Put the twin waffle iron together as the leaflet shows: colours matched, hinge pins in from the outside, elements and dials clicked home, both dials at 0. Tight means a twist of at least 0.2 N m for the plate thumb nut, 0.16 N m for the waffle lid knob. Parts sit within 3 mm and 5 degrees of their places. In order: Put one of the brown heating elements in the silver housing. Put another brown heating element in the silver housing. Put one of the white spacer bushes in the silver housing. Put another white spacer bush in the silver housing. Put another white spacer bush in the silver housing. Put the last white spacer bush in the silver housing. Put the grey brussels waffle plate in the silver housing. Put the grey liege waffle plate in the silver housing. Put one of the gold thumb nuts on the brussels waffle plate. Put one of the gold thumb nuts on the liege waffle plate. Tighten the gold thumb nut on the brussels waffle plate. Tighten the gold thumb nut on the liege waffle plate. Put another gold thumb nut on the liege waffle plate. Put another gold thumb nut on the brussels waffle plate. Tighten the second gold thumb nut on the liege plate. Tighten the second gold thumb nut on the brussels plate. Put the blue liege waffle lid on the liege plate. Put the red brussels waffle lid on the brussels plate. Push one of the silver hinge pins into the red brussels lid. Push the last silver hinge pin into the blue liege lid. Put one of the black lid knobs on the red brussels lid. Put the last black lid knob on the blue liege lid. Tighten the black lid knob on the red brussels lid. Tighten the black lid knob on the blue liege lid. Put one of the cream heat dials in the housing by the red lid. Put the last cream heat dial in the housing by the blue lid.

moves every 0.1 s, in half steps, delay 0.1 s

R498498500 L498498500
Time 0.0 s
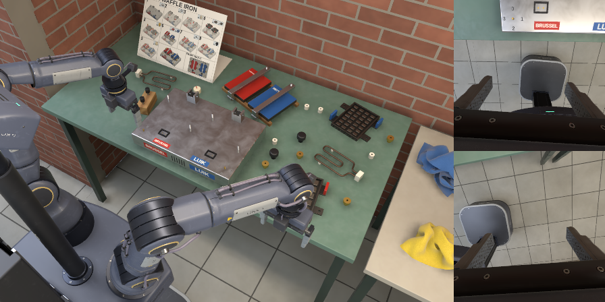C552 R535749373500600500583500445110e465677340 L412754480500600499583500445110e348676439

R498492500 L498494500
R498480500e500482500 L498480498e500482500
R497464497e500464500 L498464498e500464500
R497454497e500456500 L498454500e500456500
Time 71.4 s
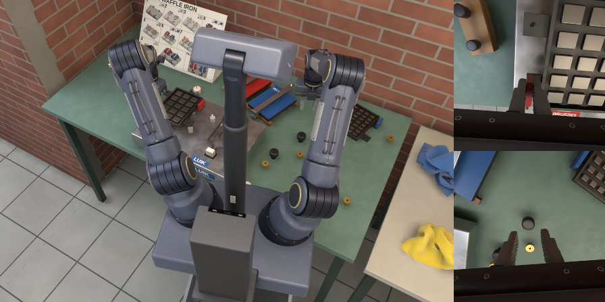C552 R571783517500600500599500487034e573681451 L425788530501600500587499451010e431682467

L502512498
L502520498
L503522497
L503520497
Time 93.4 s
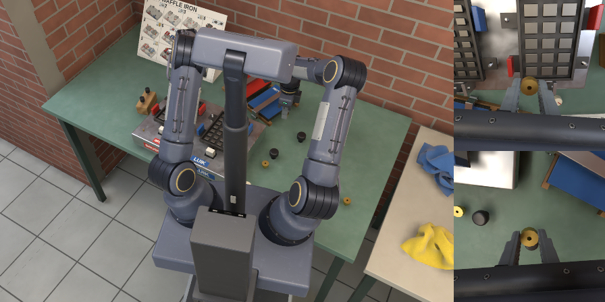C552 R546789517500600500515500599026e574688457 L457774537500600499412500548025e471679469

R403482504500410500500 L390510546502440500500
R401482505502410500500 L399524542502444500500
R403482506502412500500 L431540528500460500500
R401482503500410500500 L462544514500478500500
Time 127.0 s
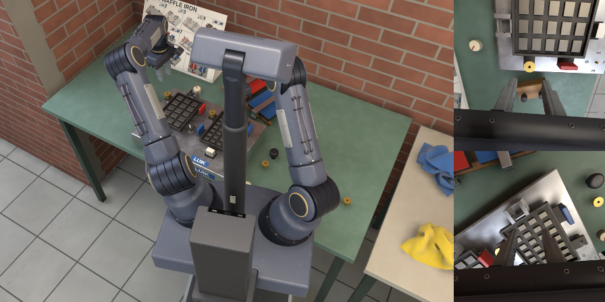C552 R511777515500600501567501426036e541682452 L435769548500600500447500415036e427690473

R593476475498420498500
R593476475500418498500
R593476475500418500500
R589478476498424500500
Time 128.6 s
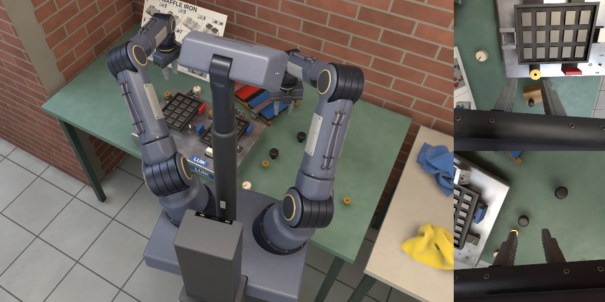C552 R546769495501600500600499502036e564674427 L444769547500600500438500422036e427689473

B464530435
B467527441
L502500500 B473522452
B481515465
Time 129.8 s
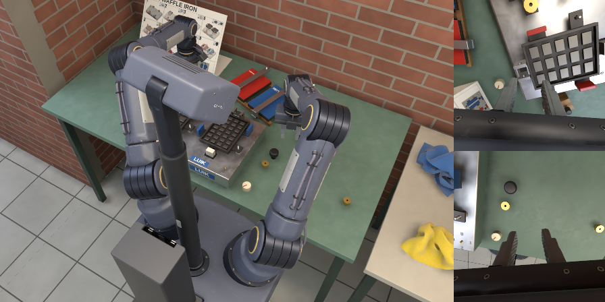C552 R549769472501600500598499481036e554674402 L460769544500600500423500436036e428690475

hold
hold
R519514486500496500512 L521500476500478500512
R539530471500490500500 L546504455500454500500
R562546458500486500500 L570508433500434500500
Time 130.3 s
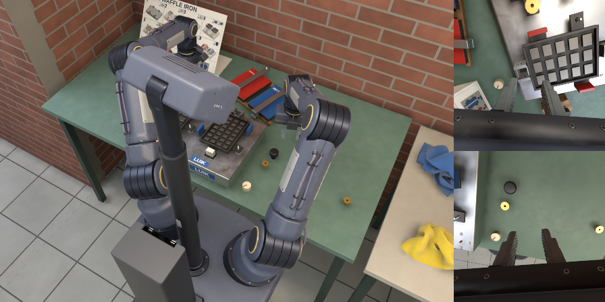C552 R552772470501600500599499484036e556674401 L463770541501600499431500428037e430687473

R574556450500482500500 L582510421502420500500
R582562444502480500500 L590512413500410500500
R582562444502478500500 L591510411500408498500
R582564444500478500500 L591512411500408498500
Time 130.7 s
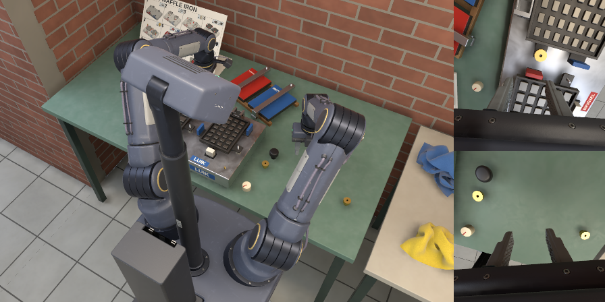C552 R568784460500600500600500497048e565677398 L481772525500600500484500401048e439680467

R579564445500480500500 L590512413500408500500
R581564446500480500500 L590512413498408500500
R581564446500480500500 L593512411498408498500
R579562445500480498500 L590512415500408498500
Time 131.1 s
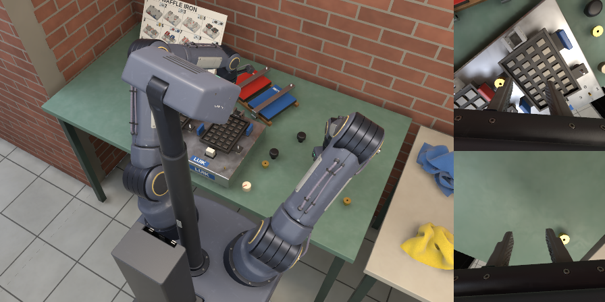C552 R586798449500600500599500513048e576683396 L501775506500600500549500413048e451676461

R574558448500482498500 L590516413500408500500
R560546458500484500500 L588524412498408500500
R541532472500490500500 L583536419498414498500
R522516484500494498500 L573558428500424498500
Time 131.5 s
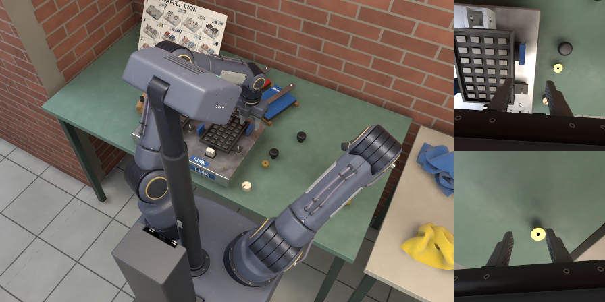C552 R600810439499600500597501526048e585689393 L521780488499600500593501463048e468676454

L560580441500438498500
L534600464498462498500
L511608488498484498500
L498596498
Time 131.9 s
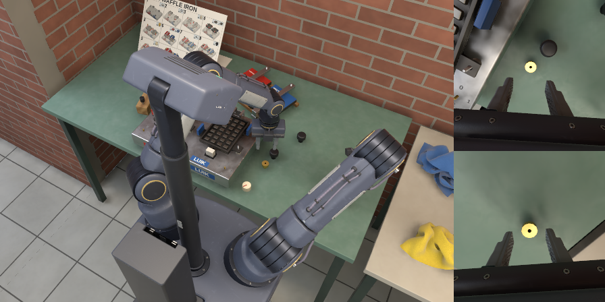C552 R602811438500600500596500527048e585690393 L532798478500600500600500500048e485685453

L496568499
L498534500
L498510500
hold
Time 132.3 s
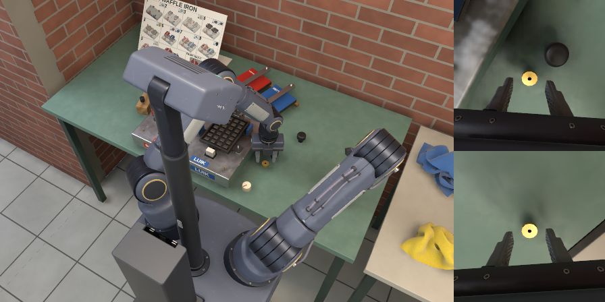C552 R602811438500600500596500527048e585690393 L532811478500600500600500501048e489690456

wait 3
R496498501 L496498501
R495498503
L496500501
hold
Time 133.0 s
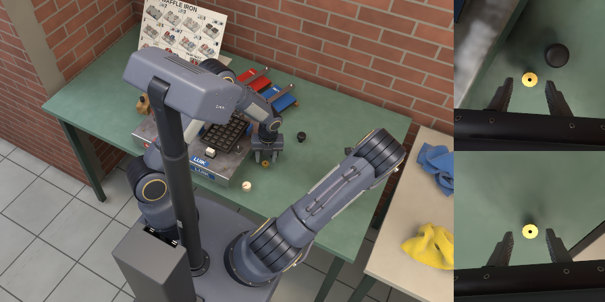C552 R602811438500600500596500527048e585690394 L532811478500600500600500501048e489690456

hold
R499512496 L498512498
R501526494 L501526496
R501532496 L500532498
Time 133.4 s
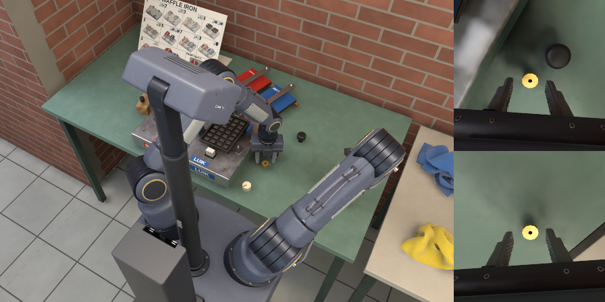C552 R602814438500600500596500527048e586691395 L532814478500600500600500501048e490692457

R500528498 L498528500
R498516500 L496516499
hold
hold
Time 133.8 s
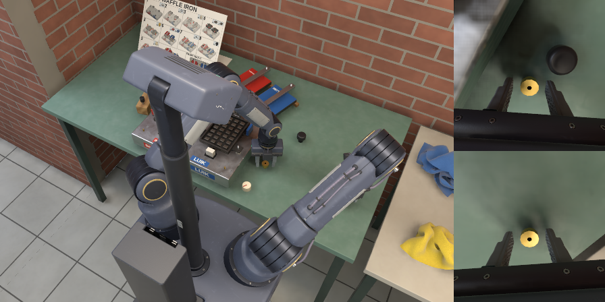C552 R602818438500600500596500527048e587694397 L532818478500600500600500501048e492695457

R498498498500500500460 L498498500502500500460
R498498498500500500460 L498498500502500500460
R498498500500500500460 L498498500500500500460
hold
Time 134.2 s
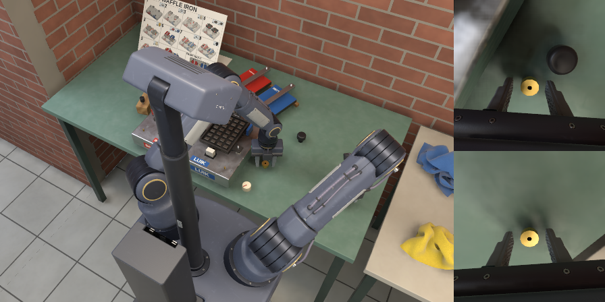C552 R602818438500600500596500527036e587694397 L532818478500600501600500501048e492695457

R498498500500500500464
L498500498500500500463
hold
hold
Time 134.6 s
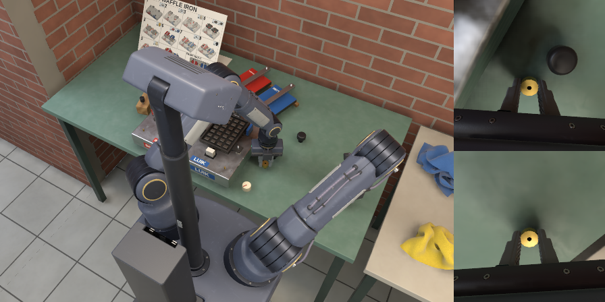C552 R602818438500600500596500527024e587694396 L532818478500600500600500501024e492695457

hold
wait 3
R489472504500492500500 L498468500
R476448509500480500500 L498434500
R448438522500454500500 L496400499500496500500
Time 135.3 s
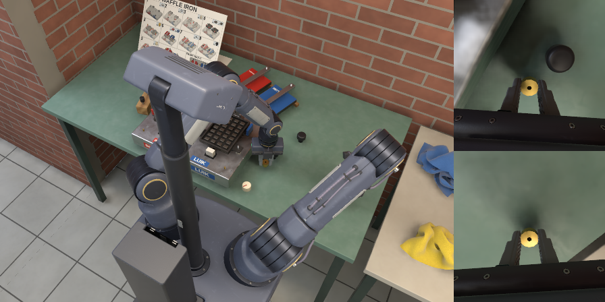C552 R600813439500600500594500534024e585691394 L532811478500600500600500501024e489690455

R422444530500428500500 L487386501500490500500
R408452540500414500500 L467386511500464500500
R405462541500412500500 L442404522500436500500
R407472542500412500500 L427434527500418500500e443458480
